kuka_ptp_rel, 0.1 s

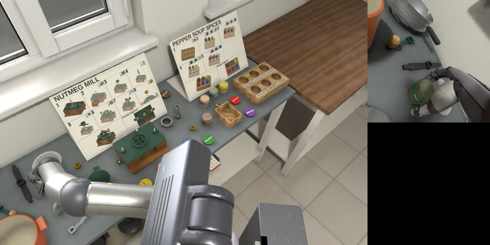R joints 104 -10 -41 70 95 -25 -59, 641 -296 41, 0 0 -100, 96 -27 0, 67, tips 13 -1 105, 20 79 105, 5 79 105, -8 34 56. Torso joints 687. Base. Camera 73 110 1019, 5 -61 -79, -100 -9 0

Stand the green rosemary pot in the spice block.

GRIP(64.5)
SET_thumb({thumb_x -0.1, thumb_y 4.0, thumb_z -0.7})
SET_index({index_x 0.0, index_y -3.3, index_z 0.0})
SET_middle({middle_x 0.0, middle_y -4.5, middle_z 0.0})
